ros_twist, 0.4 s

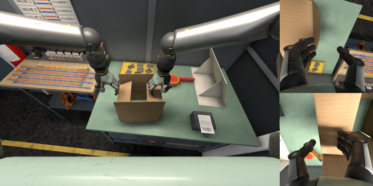R 514 -110 215, 1 1 -100, -2 100 1, 60, tips 0 -39 145, 23 38 146, 0 39 147, -23 38 147. L 507 178 231, 0 0 -100, -2 100 0, 61, tips 0 40 145, 23 -40 147, 0 -39 147, -23 -37 147. Base. Head 0 55. Camera 127 2 749, 57 0 -82, 0 -100 0

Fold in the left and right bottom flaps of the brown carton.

right_twist: {linear: {x: 0.001, y: -0.003, z: -0.010}, angular: {x: 0.00, y: 0.00, z: 0.00}}
right_gripper: {position: 0.061}
right_thumb: {thumb_x: 0.000, thumb_y: 0.000, thumb_z: 0.000}
right_index: {index_x: 0.000, index_y: 0.000, index_z: 0.000}
right_middle: {middle_x: 0.000, middle_y: 0.000, middle_z: 0.000}
right_ring: {ring_x: 0.000, ring_y: 0.000, ring_z: 0.000}
left_twist: {linear: {x: 0.003, y: -0.106, z: -0.045}, angular: {x: -0.01, y: -0.01, z: 0.00}}
left_gripper: {position: 0.060}
left_thumb: {thumb_x: 0.000, thumb_y: 0.000, thumb_z: 0.000}
left_index: {index_x: 0.000, index_y: 0.000, index_z: 0.000}
left_middle: {middle_x: 0.000, middle_y: 0.000, middle_z: 0.000}
left_ring: {ring_x: 0.000, ring_y: 0.000, ring_z: 0.000}
cmd_vel: {linear: {x: 0.000, y: 0.000}, angular: {z: 0.000}}
head: {pan: 0.00, tilt: 0.00}
